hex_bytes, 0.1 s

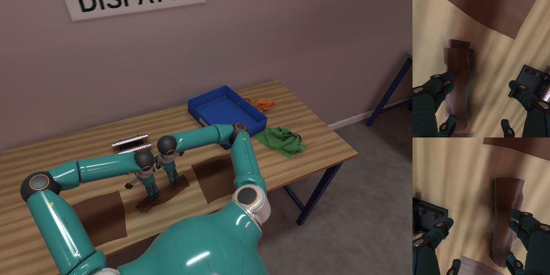R -168 906 648, -15 97 17, 64 22 -73, 100, tips 0 -59 146, 12 58 147, -12 58 147. L -243 905 582, -16 97 19, -64 -25 73, 100, tips 0 59 146, 12 -57 147, -12 -58 147. Base. Camera 977, 1 72 69, 100 -1 0

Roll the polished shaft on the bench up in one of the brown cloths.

80282B8048008008003458008008008008008008008008007FF7D080F81B7FF80235F800800800800800800800800800800800800
